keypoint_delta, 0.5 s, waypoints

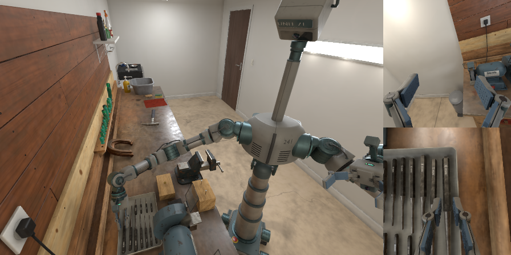R -312 826 487, 14 87 -48, -96 -1 -29, 21. L 395 361 296, -85 15 -50, -42 37 83, 96. Base. Camera 871, 1 51 86, 100 -1 0

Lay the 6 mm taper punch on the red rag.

R500524500501501501501501501 L500500500500500500500500500 B500500500
